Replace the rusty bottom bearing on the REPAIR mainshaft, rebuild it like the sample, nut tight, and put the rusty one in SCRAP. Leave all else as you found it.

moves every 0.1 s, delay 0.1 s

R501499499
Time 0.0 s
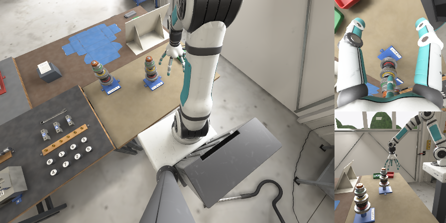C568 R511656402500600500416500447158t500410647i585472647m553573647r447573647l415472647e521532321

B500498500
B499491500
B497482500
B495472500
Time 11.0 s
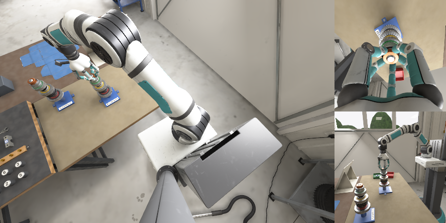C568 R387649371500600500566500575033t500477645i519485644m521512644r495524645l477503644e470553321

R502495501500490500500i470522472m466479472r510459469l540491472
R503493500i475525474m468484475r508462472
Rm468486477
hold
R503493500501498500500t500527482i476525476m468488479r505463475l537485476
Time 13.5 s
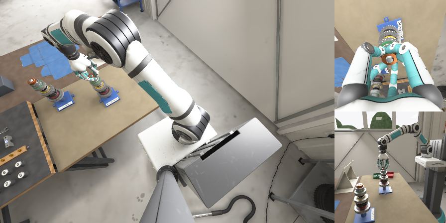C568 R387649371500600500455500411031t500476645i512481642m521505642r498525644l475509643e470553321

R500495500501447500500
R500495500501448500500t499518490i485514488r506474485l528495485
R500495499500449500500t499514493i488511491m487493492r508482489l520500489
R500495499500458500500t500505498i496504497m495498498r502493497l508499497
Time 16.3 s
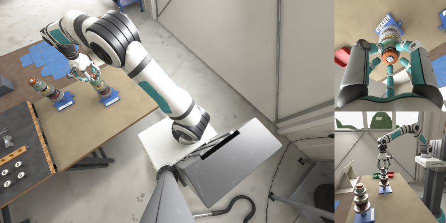C568 R387649371501600500452500588054t500465647i533489647m521528646r480528647l467489646e470554321

R502498499500553500500
R501498499500553500500
R501499500500553500500
R502499500500553501500
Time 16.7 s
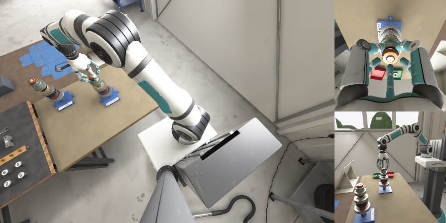C568 R387649371500600500537500593054t500465647i533489647m521528646r480528647l467489646e470554321

R502499500500553501500
R502498499500553500500t500501500i498500500r500499500
R501499499500553500500t500505500i495502500m498497500r502496500l504501500
R501499500501552500500t500508500i492503500m496494500r505493500l507502500
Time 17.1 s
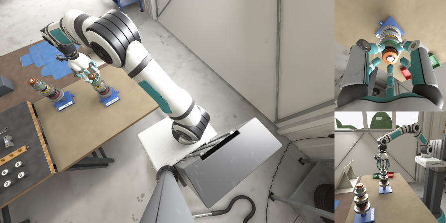C568 R387649371500600500592500538054t500466647i533489647m521528646r480528647l467489646e470553321

R502499500500545500500t500508500i495502500m494492500r506491500l510503500
R502498499500535500500i494502500m496495500r503496500l504502500
R502498500500521500500t500505500i495501500m497496500r503496500l505502500
Rt500503499i497501499m499498499r502497499l502501499
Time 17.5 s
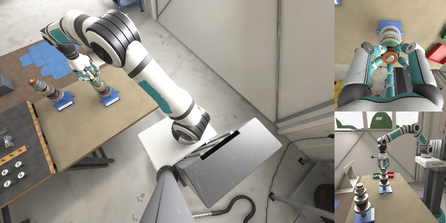C568 R387649371500600500596500473038t500473647i526492647m516522647r484521647l474492647e470553321

Rt500510495i488504493m492490494r508488493l513504494
R501499499500500500500t500516491i480507488m487482488r514481487l522506488
Rt500519489i476509485m484479485r516478484l526507485
Rt500519490i476509485m484479485r516478484l525507485
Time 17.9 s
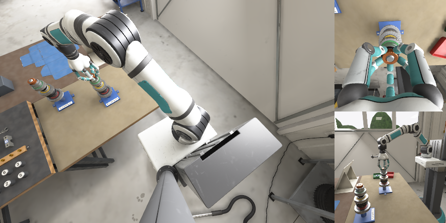C568 R387649371501600500594499466034t500475646i523492646m515520646r485520646l476493646e470554321

R502498500500492501500r516477484l525506485
R502498500500480501500t500519490i475509485m484479485l526506485
R502498499500466500500t500519489m484478484r517477483l526507484
R502498499501454500500t500520489m483478484l527507484
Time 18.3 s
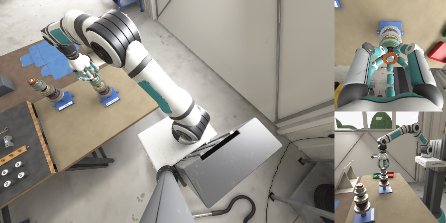C568 R387649371500600500597500474033t500476646i523493645m515520646r485520646l476493646e470553321

R502498499500449500500
R502498500500447500500i475509484
R502498500500446500500
R502498499500446500500
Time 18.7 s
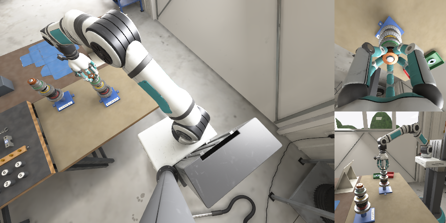C568 R387649371500600500591500541033t500476646i523493646m515520645r486519646l477493646e470553321

R502498500500447500500
R502498500500447500500
R502498500500447500500
R502498500500447500500
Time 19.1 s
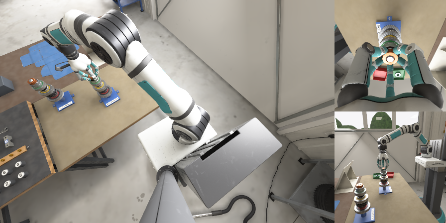C568 R387649371500600500525500597033t500476646i523493645m514520646r485519646l477493646e470553321

R502498500500446500500
R502498500500446500500
R501498500500447500500
R501498500500447500500
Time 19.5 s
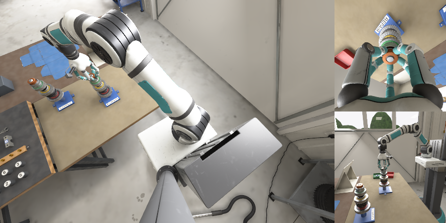C568 R387649371500600500457500590033t500476646i523493645m514520645r485519646l477493646e470553321

R502498500500446500500
R502498500500446500500
R501498500500447500500
R501498500500447500500
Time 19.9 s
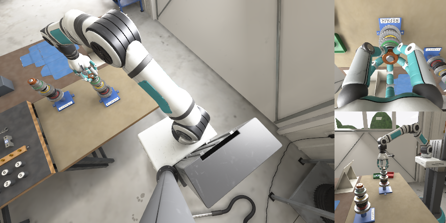C568 R387649371500600500405500532033t500476646i523493645m514520646r485519646l477493646e470553321

R501498500500447500500
R501499500500447500500
R502499500500446500500
R502499500500446500500
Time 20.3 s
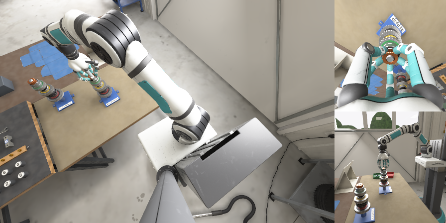C568 R387649371500600500416500446033t500476646i523493645m514520645r486519646l477493646e470554321

R501499499500447500500
R501499499500447500500
R501499499500446500500
R501499500500446500500
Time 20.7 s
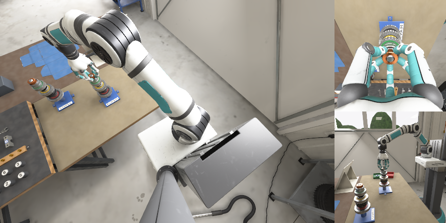C568 R387649371500600500480500402033t500476646i523493645m514520645r485519646l477493646e470554321

R502499500500447500500i476509486m484477484
R502499499500452500500t500511494i486505493m491487492r510486491l516504492
R502499499501461500500t500501500i499501500m499499500r501498500l502500500
R502499499500475500500t500499500i501500500m500501500r500501500l499500500
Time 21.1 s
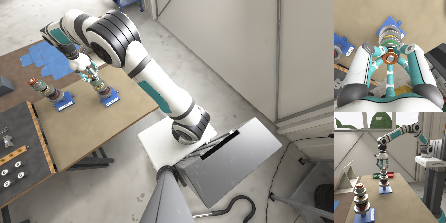C568 R387649371500600500554500416033t500476646i523493646m515520646r485519646l476493646e470554321

R501498500500492500500r500501500
R501498500500507500500t500500499i500500499m500501499r500501499l500500499
R502498499500519500500t500499499i500500499l500500499
R502498499500530501500t500496500i504499500m502503500r498503500l496498500
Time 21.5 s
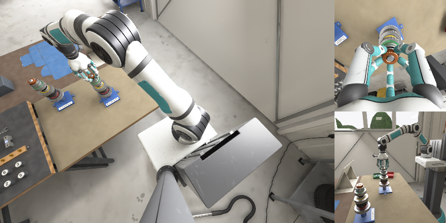C568 R387648371500600500567500426038t500474646i525492646m516522646r484522647l474493646e470554321

R502499500500542501500t500491500i508498500m505506500r495507500l492497500
R501499500500550500500i509497500m505506501l492497500
R501499500500553500500t500495500i505498500l495498500
R501499499500553500500i502499501l498499501
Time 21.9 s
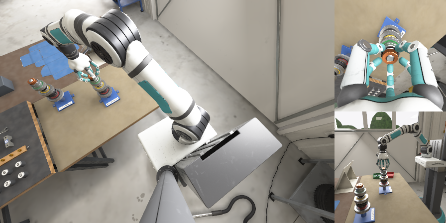C568 R387648371500600500515500401050t500466646i531490646m519527646r481526646l468490646e470553321

R502498499500553500500
R502498500500553500500
R502499500500553500500
R501499500500552500500
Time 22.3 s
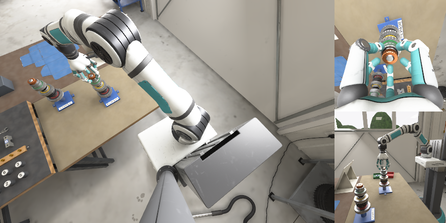C568 R387648371500600500440500420054t500465646i534489647m520528646r479528646l466489647e470553321

R501499500500552500500
R501499499500553500500
R502499499500553500500
R502499500500553500500
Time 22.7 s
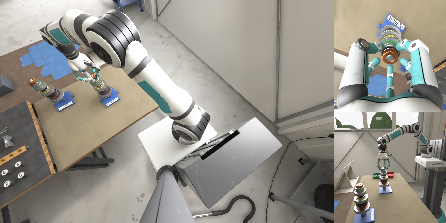C568 R387648371500600500401500486054t500465646i533489647m520528646r479528646l466489647e470553321

R502499500500553501500
R501499500500553501500
R502498500500553500500
R502498500500552500500
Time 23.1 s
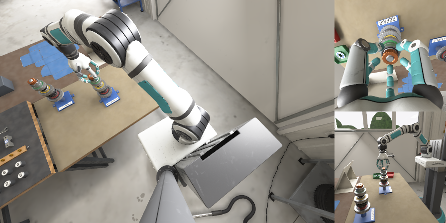C568 R387649371500600500415500553054t500465646i533489647m520528646r479528646l466489647e470553321

R501499499500552500500
R501499499500553500500
R502499499500553500500
R502499500500553500500
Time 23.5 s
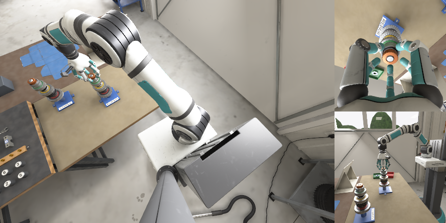C568 R387648371500600500487500599054t500465646i533489647m520528646r479528646l466489647e470554321

R502499500501553501500
R501499500501553501500
R501498499500552500500
R501498499500552500500
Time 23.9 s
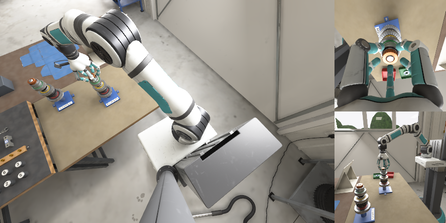C568 R387648371500600501562500579054t500465646i533489647m520528646r479528646l466489647e470553321

R502499500500553500500t500502501i497501500m499499501r501499501l503501500
R502499500500553501500t500505501i494502500m497496501r503496501l506502500
R502499500500551501500t500508500i491503500m495493500r505493500l509503500
R502498499500541500500t500508500i495502500r506491500l506501500
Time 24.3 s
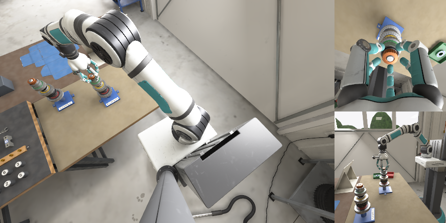C568 R387648371500600500599500512052t500466647i531490647m520528647r480528647l468490647e470553321

R501499499500529500500t500506500i494502500m496495500r504495500l506501500
R501499500500516500500t500505500i495501500m497495500r503496500l505501500
Rt500505497i492503496m495494496r504494496l508503496
Rt500512493i482506490m489484490r511484490l519506490
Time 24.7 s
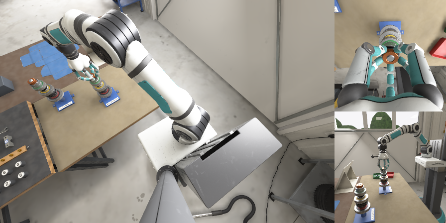C568 R387648371500600500594500466037t500474647i525492647m516522647r485521647l475492647e470553321

Rt500519488i473510482m483477482r516477482l528509482
Rt500519489i473510483r516477483l528508482
hold
R502497499500493500500
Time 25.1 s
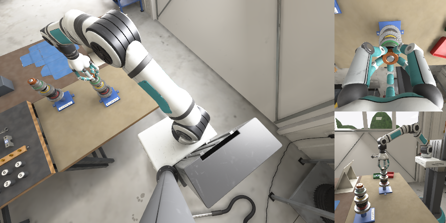C568 R387649371500600500594500466033t500476645i523492646m514520646r486520646l476493646e470553321

R502497499500481500500
R502497499500467500500t500518490
R502497500500456500500
R502497500500449500500
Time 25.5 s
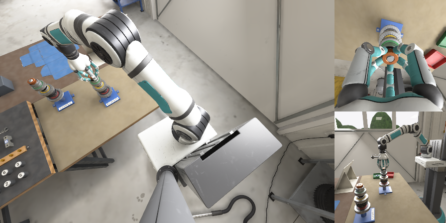C568 R387649371501600500600499501033t500476645i523492646m514520646r486519646l476493646e470553321

R502497500500447500500
R502497500500447500500
R502497499500446500500
R502497499500446500500
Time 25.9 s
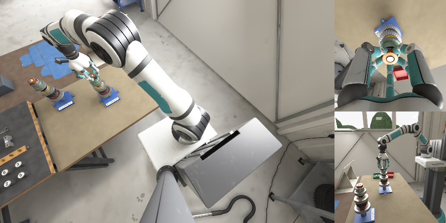C568 R387649371501600500577499564033t500476645i523492646m514520646r486519646l476493646e470553321

R501498500500447500500
R502498500500447500500
R502498500500446500500i474510484m486477484
R502498500500446500500
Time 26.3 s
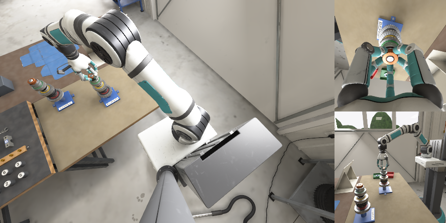C568 R387649371500600501497499600033t500476645i523492646m514520646r486519646l477493646e470553321

R502498500500447500500
R501498500500447500500
R501498500500447500500
R502498499500447500500
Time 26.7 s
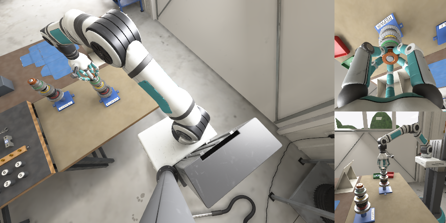C568 R387649371500600500427500568033t500476645i523492646m514520646r486519646l476493646e470553321

R502498499500446500500
R501498500500446500500
R501498500500447500500
R502498500500447500500i474511484l528507483
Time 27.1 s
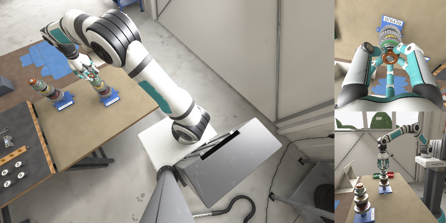C568 R387649371500600500400500495033t500476645i523492646m514520646r486520646l477493646e470553321

R502498499500446500500
R501498499501446500500
R501498499501447500500
R502498500500447500500
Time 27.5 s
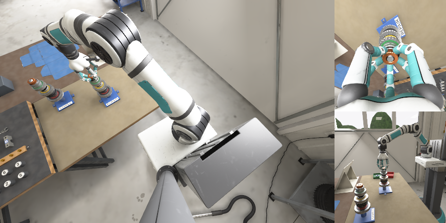C568 R387649371500600500427500432033t500476645i523493646m514520646r486519646l477493646e470553321

R502498500500447500500
R502498500500446500500
R501498499500446500500
R501498499500447500500
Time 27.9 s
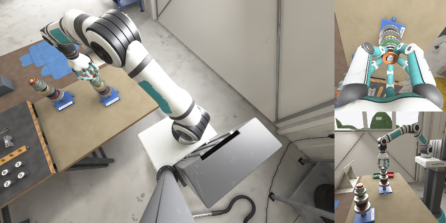C568 R387648371500600500508500400033t500476645i523493646m514520646r486519646l477493646e470553321

R502498499500451500500t500511495i484507491m491485491r510486491l518505491
R502498500500460500500t500502499i497501499m498497499r502497499l503501499
R502498500500474500500t500499500i501500500m500501500r500501500l499500500
R502498500500490500500
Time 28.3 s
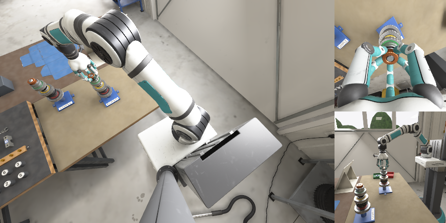C568 R387648371500600500567500426035t500475646i524492646m514521646r485520646l476492646e470553321

R501498499500505500500t500500499m501500500r500500499
R501498499500518500500t500499499i500500499m501500499r500500499l500500499
R502498500500529501500t500496499i503499499m502503499r498503499l497499499
R502499500500541501500t500491501i508498500m505506500r495507501l492497500
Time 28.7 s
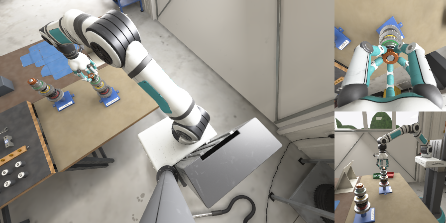C568 R387648371500600500557500418038t500473645i526491646m515522646r484522646l474492646e470553321

R502499499500550500500t500493501i509498500r494508500
R501499499500552500500i506498501r496505501l495498501
R501499500500553500500
R502499500500553500500
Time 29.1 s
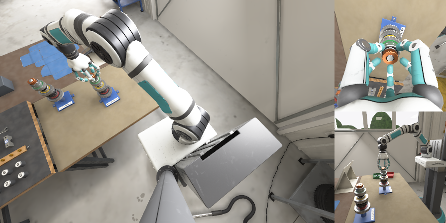C568 R387648371500600500488500401053t500466646i533489646m520528646r479529646l467490646e470553321

R502499500500553500500
R501498500500553500500r501499500
R501498499500553500500
R502499499500552500500
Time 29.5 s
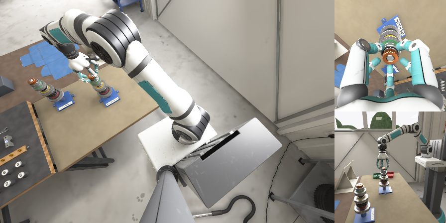C568 R387648371500600500420500440054t500466646i534489647m520528646r479529647l467489647e470553321

R502499500500552500500
R501499500500553500500
R501499500500553500500
R502499499500553501500
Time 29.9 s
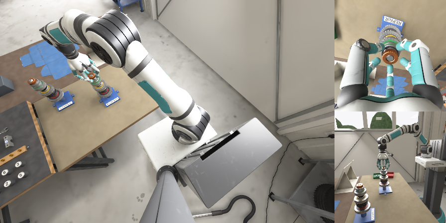C568 R387648371500600500401500514053t500466646i534489647m520528646r480528646l467489647e470553321

R502498499500553501500
R502498500500553500500
R501499500500553500500
R501499500500552500500
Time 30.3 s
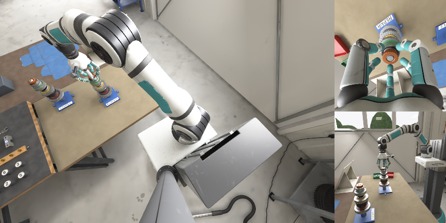C568 R387648371500600500440500580053t500466646i534489647m520528646r480528646l467489647e470553321

R502499499500552500500
R502499499500553500500
R502499500500553501500
R501499500500553501500
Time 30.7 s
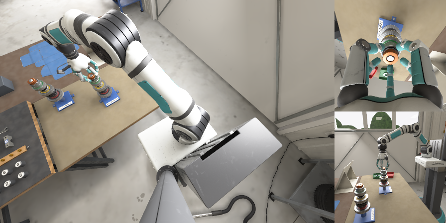C568 R387648371500600500515500599053t500466646i534489647m520528646r480528646l467489647e470553321

R501498500500553500500
R501498499500553500500
R502499499500553500500
R502499500500552500500t500501500i498501500m500499500r501499500l502500500
